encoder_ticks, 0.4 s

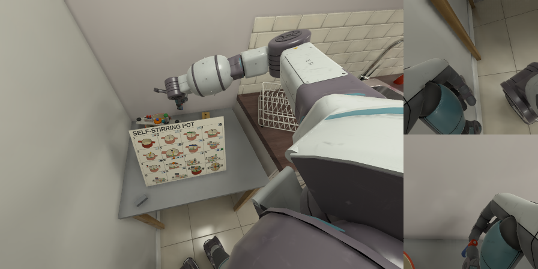R joints 96 51 -110 100 41 -78 117, 738 -353 962, 12 0 -99, 61 -79 7, 0, tips 24 42 133, 28 70 135, 9 55 79. L joints -37 18 -9 114 2 -55 19, 76 221 560, -45 -1 -89, -89 0 45, 30, tips 21 -33 153, 30 -83 154, 6 -83 155. Torso joints 559. Base. Head -36 51. Camera 103 -45 1533, 51 -37 -78, -59 -81 0
3139,2633,797,3185,2518,1163,3382,0,24,42,133,28,70,135,9,55,79,1622,2250,1942,3340,2073,1424,2264,30,21,-33,153,30,-83,154,6,-83,155,559,0,0,2048,1638,2629

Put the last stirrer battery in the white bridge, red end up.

3144,2542,810,3147,2530,1188,3331,0,25,49,130,28,65,133,9,56,79,1621,2250,1942,3339,2074,1425,2264,30,21,-33,153,30,-84,155,6,-83,155,559,0,0,2048,1639,2629
